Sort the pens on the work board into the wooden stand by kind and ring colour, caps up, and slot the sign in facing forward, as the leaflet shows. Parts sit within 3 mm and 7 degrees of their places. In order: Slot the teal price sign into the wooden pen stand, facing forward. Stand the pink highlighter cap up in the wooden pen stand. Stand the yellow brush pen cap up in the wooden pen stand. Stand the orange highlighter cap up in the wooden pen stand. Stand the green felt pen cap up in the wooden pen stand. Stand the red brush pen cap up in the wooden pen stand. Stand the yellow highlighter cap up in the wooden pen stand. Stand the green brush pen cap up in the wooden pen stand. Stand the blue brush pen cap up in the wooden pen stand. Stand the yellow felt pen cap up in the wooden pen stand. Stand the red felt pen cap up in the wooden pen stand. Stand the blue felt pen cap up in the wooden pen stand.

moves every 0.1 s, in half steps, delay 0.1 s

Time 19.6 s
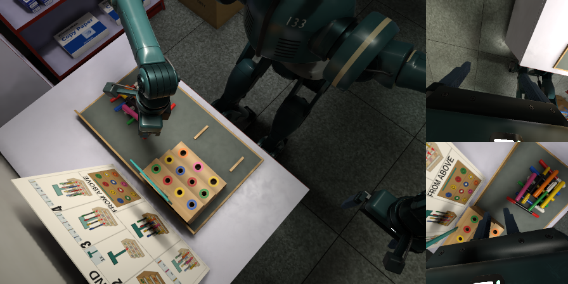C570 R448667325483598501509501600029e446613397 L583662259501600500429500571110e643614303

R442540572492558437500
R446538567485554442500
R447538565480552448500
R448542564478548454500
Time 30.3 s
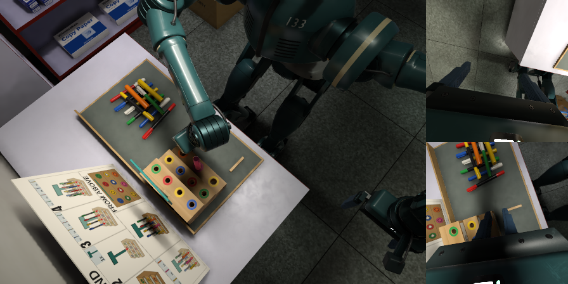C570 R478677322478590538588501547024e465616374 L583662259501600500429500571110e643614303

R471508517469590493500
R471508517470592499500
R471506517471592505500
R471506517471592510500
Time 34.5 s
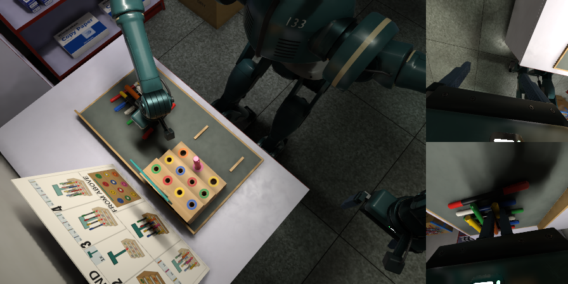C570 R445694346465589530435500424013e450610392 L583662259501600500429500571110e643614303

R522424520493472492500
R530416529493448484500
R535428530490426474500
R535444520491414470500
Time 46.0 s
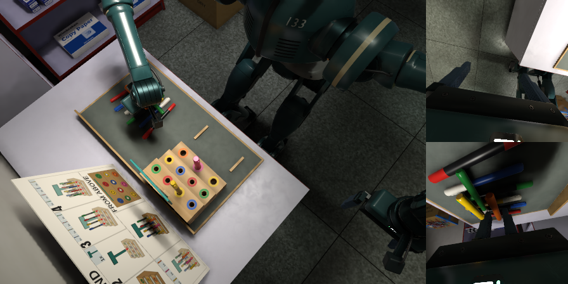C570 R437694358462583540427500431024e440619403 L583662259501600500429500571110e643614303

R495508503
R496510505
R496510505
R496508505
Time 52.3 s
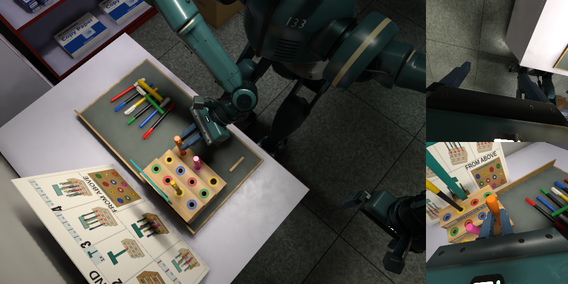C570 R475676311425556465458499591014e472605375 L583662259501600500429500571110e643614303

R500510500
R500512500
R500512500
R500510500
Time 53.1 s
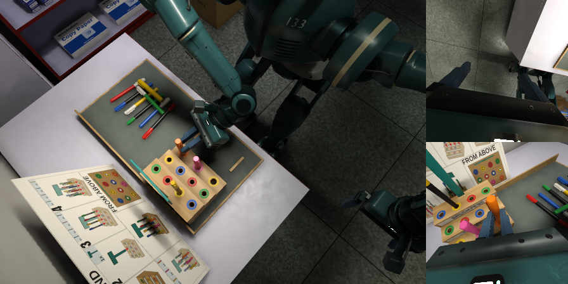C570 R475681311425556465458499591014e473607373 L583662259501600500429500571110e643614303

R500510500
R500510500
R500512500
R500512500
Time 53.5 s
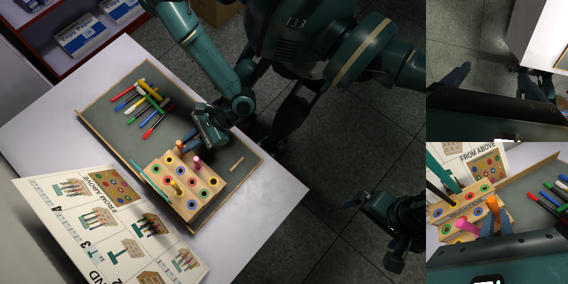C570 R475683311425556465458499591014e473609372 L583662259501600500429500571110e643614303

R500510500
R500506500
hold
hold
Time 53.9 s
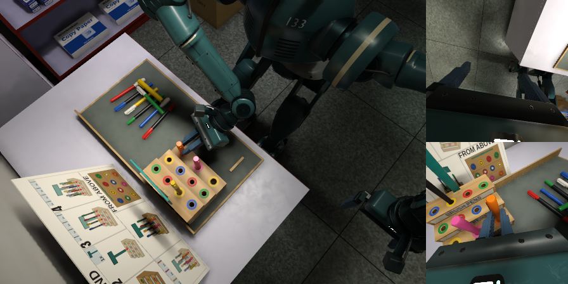C570 R475685311425556465458500591014e473610372 L583662259501600500429500571110e643614303

R500500500500500500510
hold
hold
hold
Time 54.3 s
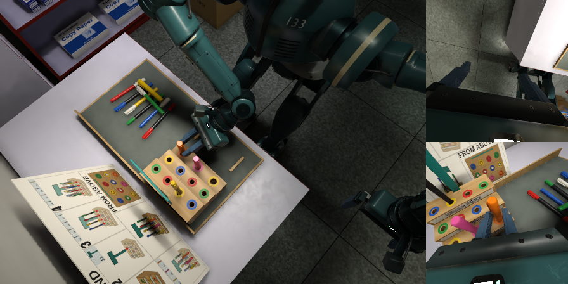C570 R475685311425556465458500591024e473610372 L583662259501600500429500571110e643614303

hold
hold
hold
hold
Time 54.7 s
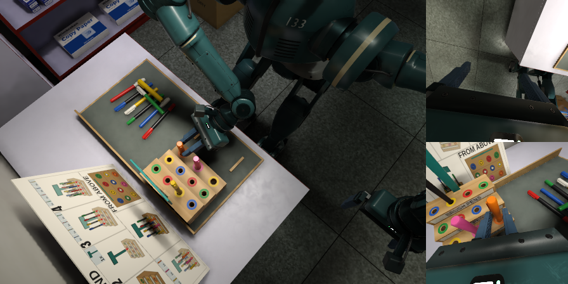C570 R475685311425556465458499591024e473610372 L583662259501600500429500571110e643614303

hold
hold
hold
R511492506
R521482519501502498500
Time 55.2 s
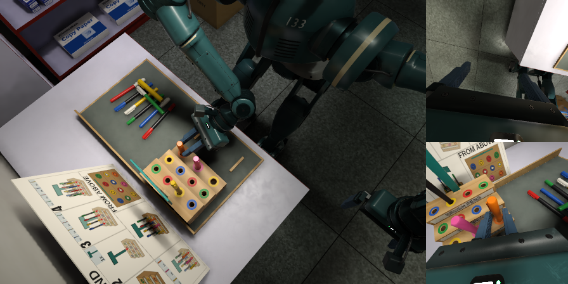C570 R476685311425556465458499591024e473609372 L583662259501600500429500571110e643614303

R519472549506514487500
R507468575511528470500
R484478580513544452500
R465492575512556438500
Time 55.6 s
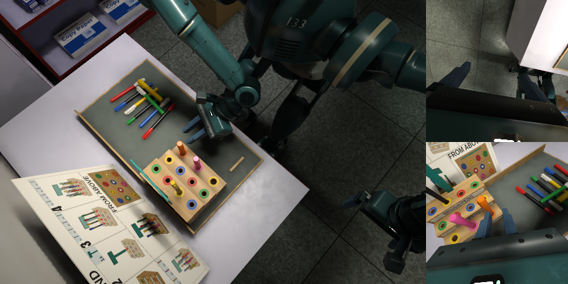C570 R478679323431569479471500596024e464605380 L583662259501600500429500571110e643614303

R452500569507560431500
R447506565501560429500
R445508558491560431500
R446508554486558435500
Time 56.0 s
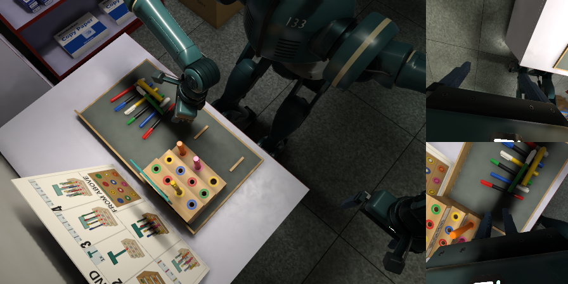C570 R466679340479598504522501597024e443613403 L583662259500600500429500571110e643614303

R447510553478556438500
R446512551471556443500
R445514548469552449500e476554645
R447516547468546456500e495550637
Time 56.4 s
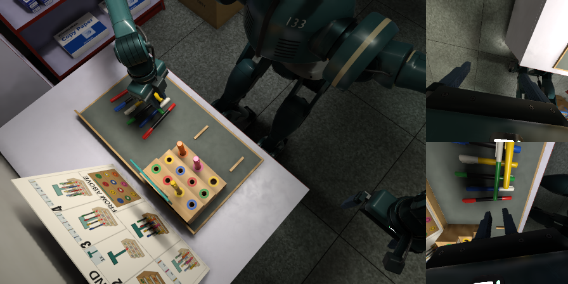C570 R454682351521596483561501579024e432626435 L583662260501600500429500571110e643614303

R452524544475534470500e505550609
R460528537484522482500e510538577
R475526521492510494500
R492522507498502499500
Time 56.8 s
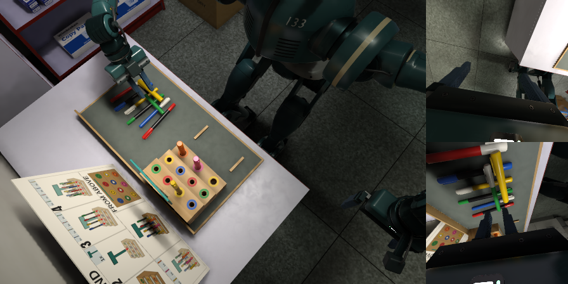C570 R445687359531589466574500567024e433634453 L583662260501600500429500571110e643615303

R500514500500500500500
R500506500
R500502500
hold
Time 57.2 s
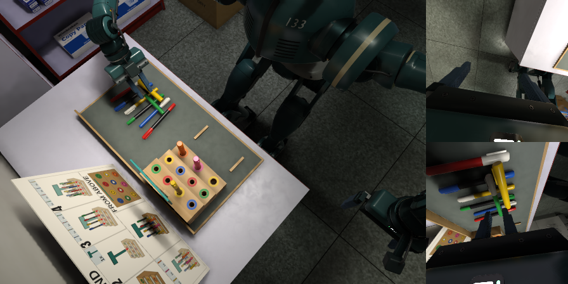C570 R445690359531588465574500567024e433635453 L583662259501600500429500571110e643614303

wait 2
R500502500
R500506497
R501510496
R502510494
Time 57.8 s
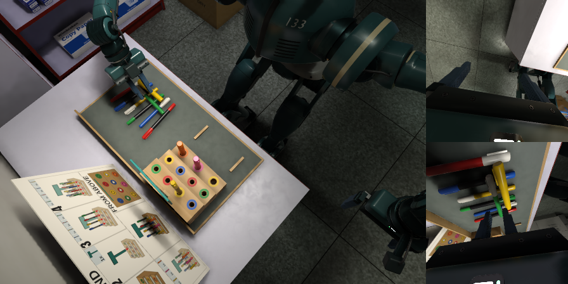C570 R445691358531588465574500567024e433635452 L583662259501600500429500571110e643614303

R502510494500498500500
R501510496
R503510497
R504510495
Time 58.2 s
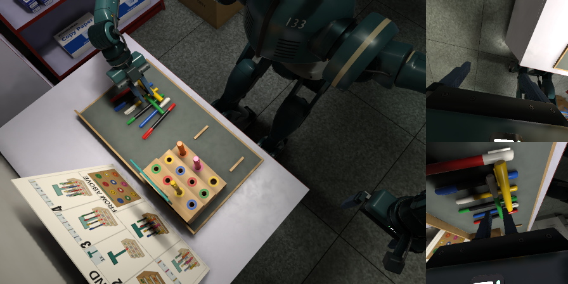C570 R445693357531588466574500568024e433636451 L583662259501600500429500571110e643614303

R504510495
R503510497
R503510497
R504510495
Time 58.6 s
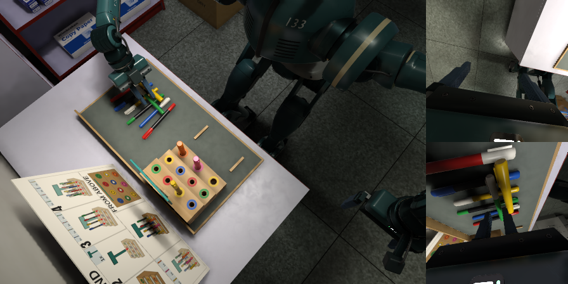C570 R446695356532588466574500568024e433636450 L583662259501600500429500571110e643614303

R504508495
R504508495
R503510497
R503510497
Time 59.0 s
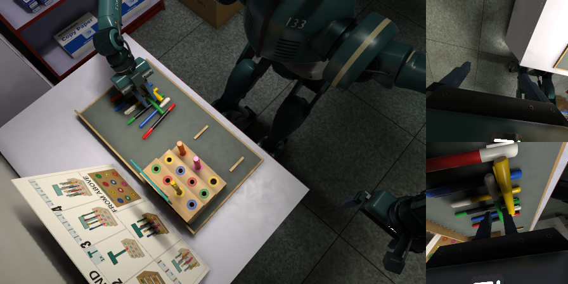C570 R447697355532588466573500568024e432637449 L583662259501600500429500571110e643614303

R503508497
hold
hold
hold
R500500500500500500476
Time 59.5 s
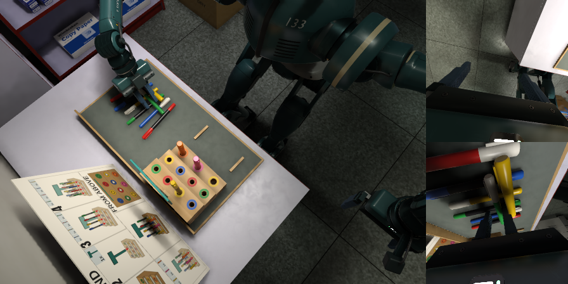C570 R447698355531588466574500568024e432637448 L583662259501600500429500571110e643614303

hold
hold
hold
hold
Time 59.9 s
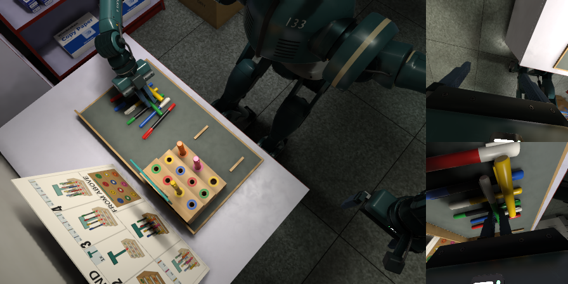C570 R447698355531588466574500568010e432637448 L583662259501600500429500571110e643614303

hold
R501494498
R503480497
R506460489502498501500
R516436474505492504500
R525420456511484512500
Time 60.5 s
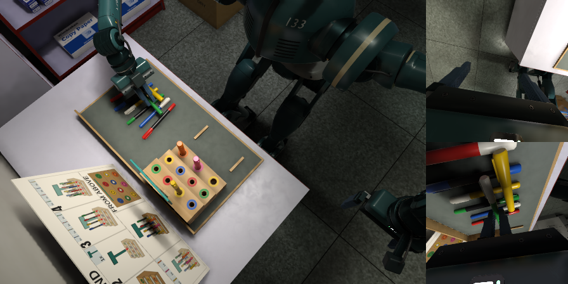C570 R449690352531589468572500570010e432634445 L583662260501600500429500571110e643614303

R534420442521470522500e501436393
R540426435526458531500e517422365
R542434431526452541500
R543440427522446546500
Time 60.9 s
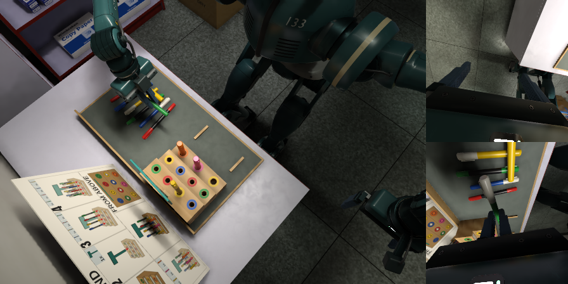C570 R458673338515598491549500587010e436619417 L583663259501600500429500571110e643614303

R544444423518444551500
R548446418514442555500
R552444411508438560500
R554444405501436562500
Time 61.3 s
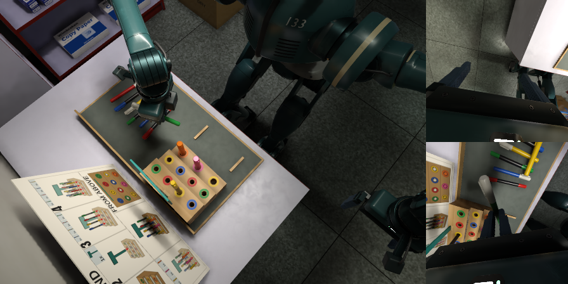C570 R467662323480598502511500599010e455606389 L583662259501600500429500571110e643614303

R556450402493436563500e607454432
R557460397485434563500
R558474393477434561500
R555498393472436554500
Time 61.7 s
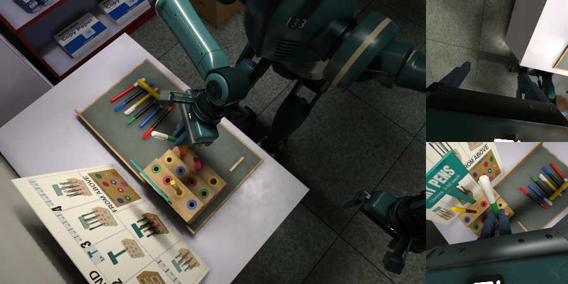C570 R481651297438573470457500590010e476599377 L583662260501600500429500571110e643614303

R551536405470444543500
R541564427475458531500
R525576456483474517500e507546469
R512568482492486507500e486552476
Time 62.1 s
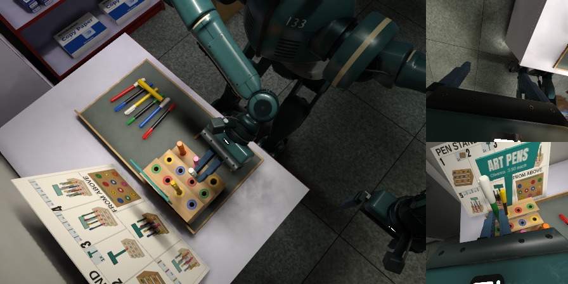C570 R490660282436549441432499573010e483605369 L583662259501600500429500571110e643614303

R504550495e480542486
R500528500498498499500e485528493
R500514500e487520497
Re490514500
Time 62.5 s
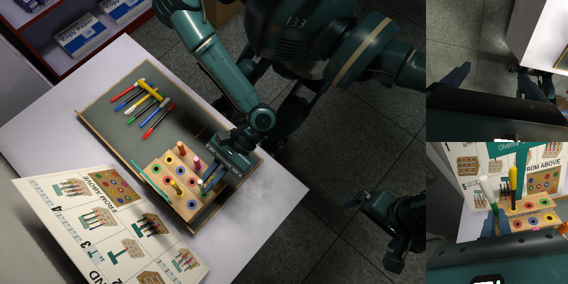C570 R491669281438547437429500570010e480612367 L583663259501600500429500571110e643614303

hold
hold
hold
hold
R500504500
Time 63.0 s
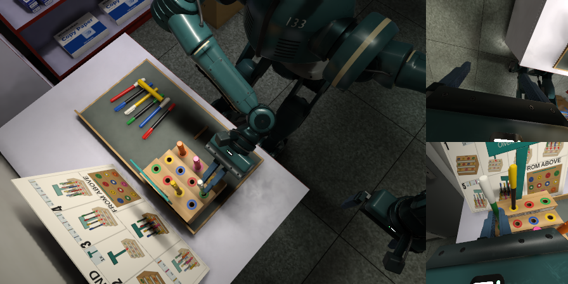C570 R491669281438547437429500571010e479613367 L583662259501600500429500571110e643614303

R500510503
R500512503
R502512501
R500512500
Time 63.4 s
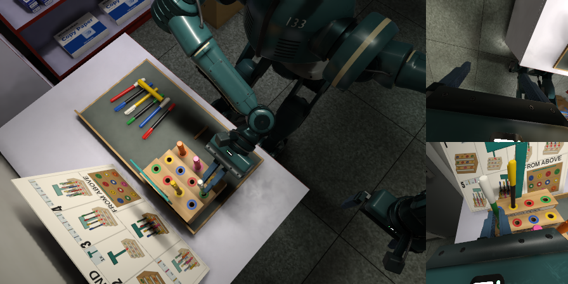C570 R491672281438547437429500570010e480614366 L583662259501600500429500571110e643614303

R500512500
R500510500
R500510500
R500512500
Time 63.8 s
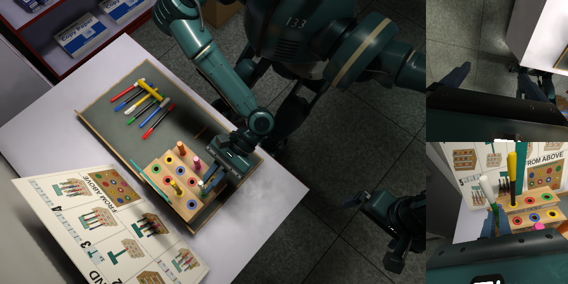C570 R491674281438547437429500571010e480616366 L583662259501600500429500571110e643614303

R500512500
R500510500
R500512500
R500512500
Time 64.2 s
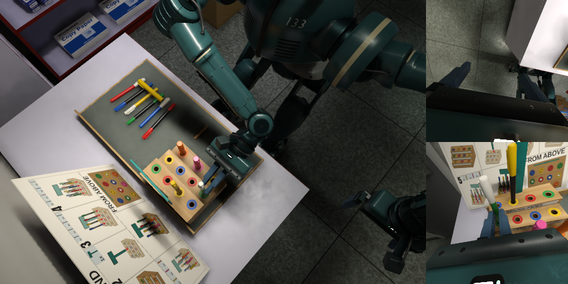C570 R491677281438547437429500570010e480617365 L583662259501600500429500571110e643614303

R500510500
R500510500e494514498
R500512500e493518497
R500512500e494514498
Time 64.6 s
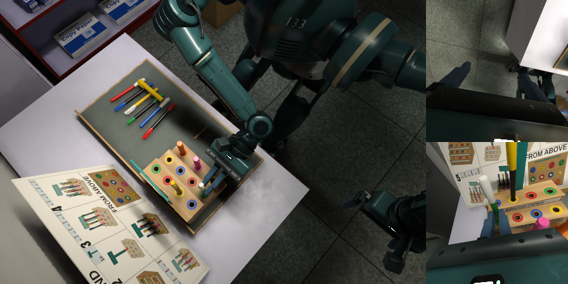C570 R491679281438547437429500570010e479620365 L583662259501600500429500571110e643614303

R500510500e497512497
R500510500e497512497
R500510500e496512499
R500510500e497514497
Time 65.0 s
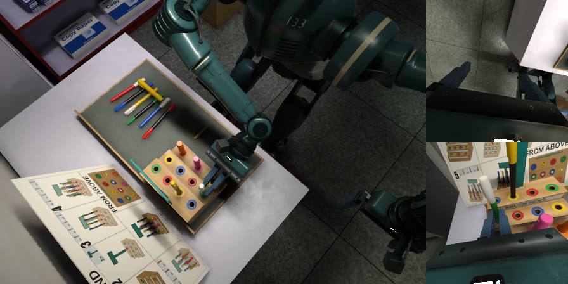C570 R491681281438547437429500571010e478622364 L583662259501600500429500571110e643614303

Re497506500
R500502500
hold
R500500500
R500500500500500500514
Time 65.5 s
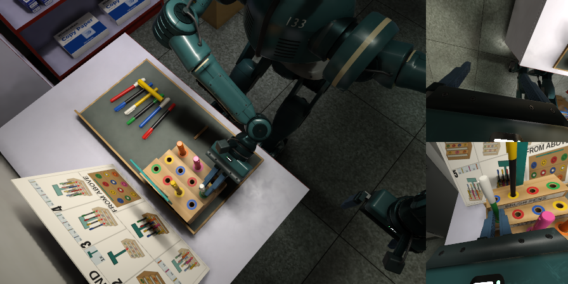C570 R491682281438547437429500571010e478623364 L583662259501600500429500571110e643614303

hold
hold
hold
hold
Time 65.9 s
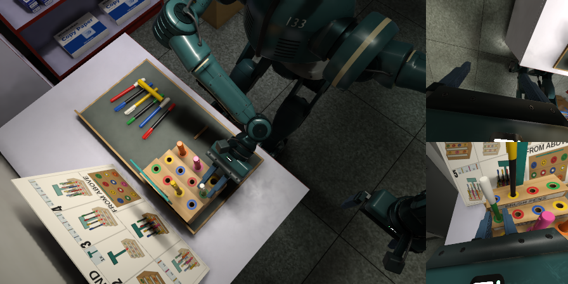C570 R491682281438547437429500571024e478623364 L583662259501600500429500571110e643614303

hold
R508494509
R518484525501500498500
R526476554508498493500
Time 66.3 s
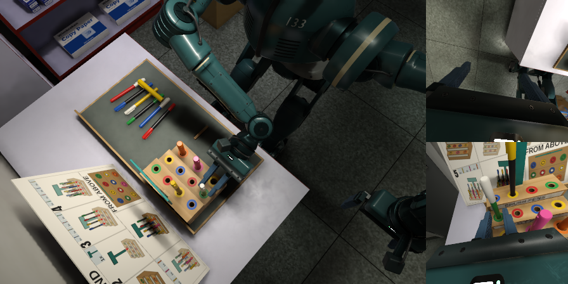C570 R493680283438547437429501570024e478622365 L583662259501600500429500571110e643614303

R527474581517498485500
R506484607536496468500
R479498622553492450500
R450510616562490442500
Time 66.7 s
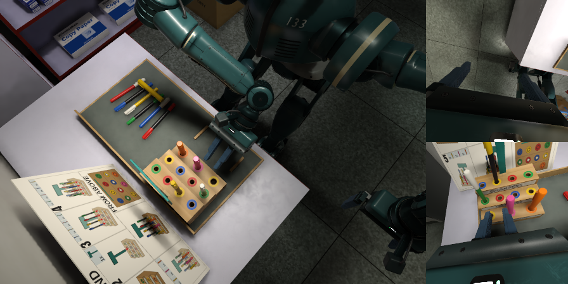C570 R493677309459579455425500567024e462614377 L583662260501600500429500571110e643614303

R431518601566490443500
R419520578565492445500
R409518558563494448500
R405518541559496452500
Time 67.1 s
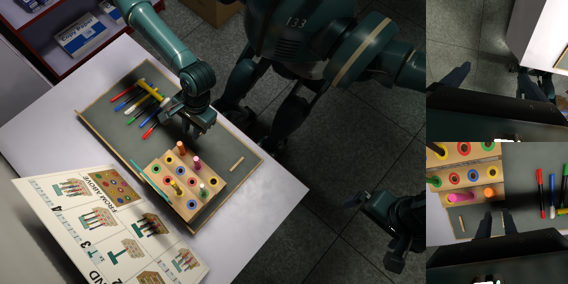C570 R474681324498600498422499562024e444622394 L583662260501600500429500571110e643614303

R406516527554498456500
R412516519546500462500
R421518516539500470500
R431524516530500478500
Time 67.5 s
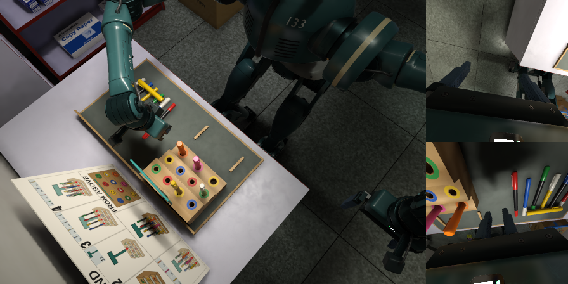C570 R455685329525592531421501562024e446632388 L583662259501600500429500571110e643614303

R438532519520500485500
R455534518511500493500
R479528514
R497518507
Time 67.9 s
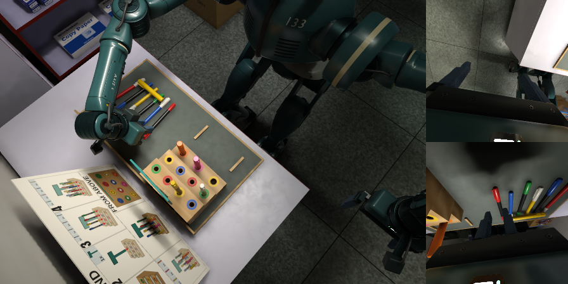C570 R448691332530588537421501562024e447638385 L583662259501600500429500571110e643614303

R500508503
R499504502
hold
hold
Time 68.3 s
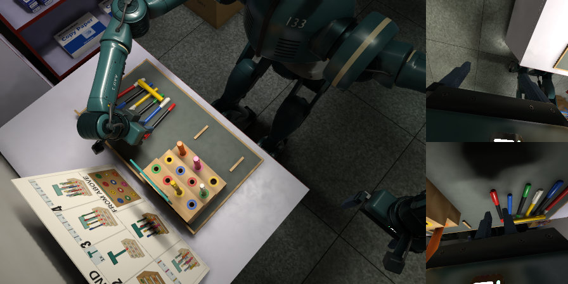C570 R447692333529588537421500562024e447638386 L583662259501600500429500571110e643614303

hold
R502510504
R504520508
R506528512
R509532515
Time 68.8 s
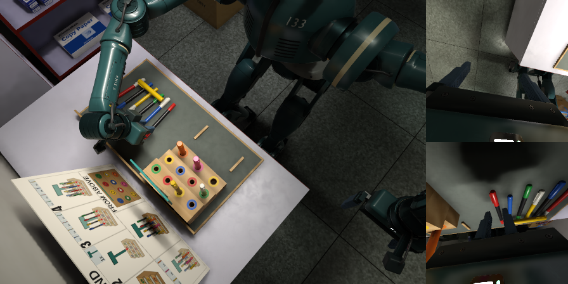C570 R448696334529588537421500562024e445640388 L583662259501600500429500571110e643614303

R508528512
R507520508500502500500
R506514505
R505510504
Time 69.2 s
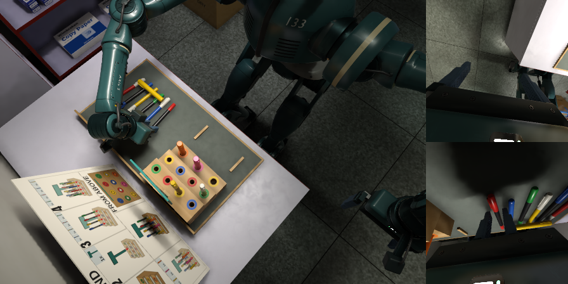C570 R450701336529588537422500562024e444642390 L583662259501600500429500571110e643614303

hold
R499502502
hold
R500500500
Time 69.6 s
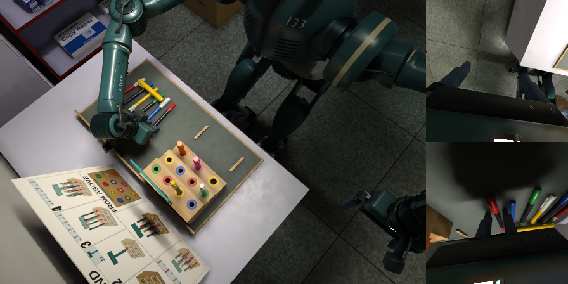C570 R450702337529588537422500562024e443643390 L583662259501600500429500571110e643614303

R500498500500500500476
hold
R500500500
hold
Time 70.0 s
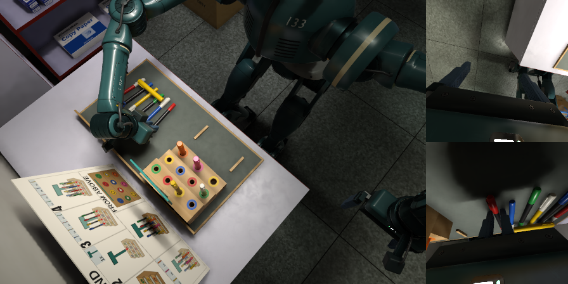C570 R450702337529588537422500562011e443642390 L583662259501600500429500571110e643614303

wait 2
R500498500
R501486498
R502466494499500502500
R505438484491500508500
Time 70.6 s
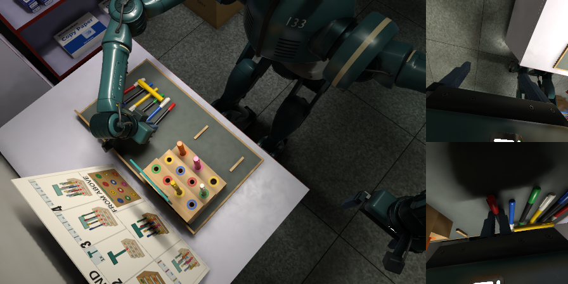C570 R450698336529589536422500562010e443641391 L583662259501600500429500571110e643614303

R510418472478504518500
R517412457460506534500
R522412444443508549500
R524418432435508558500e498422537
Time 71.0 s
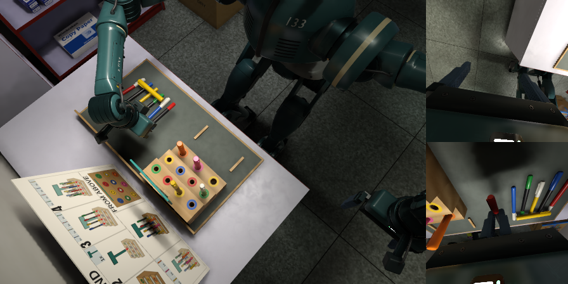C570 R453682329511598514424499565010e441627397 L583662259501600500429500571110e643614303

R526424423433508561500
R527430419433508561500
R527432416435506561500
R529434413438502561500
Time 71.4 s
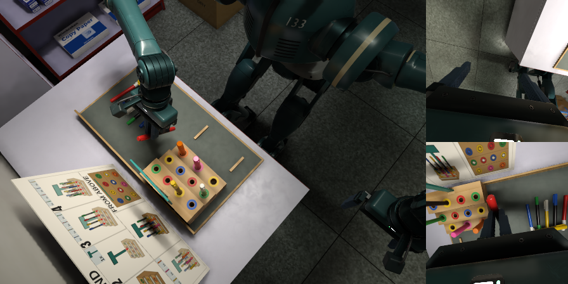C570 R459663309459582460429499570010e446613397 L583662260501600500429500571110e643614303

R528440415442500556500
R526450420457500540500
R523464434476500524500
R514486457488500511500
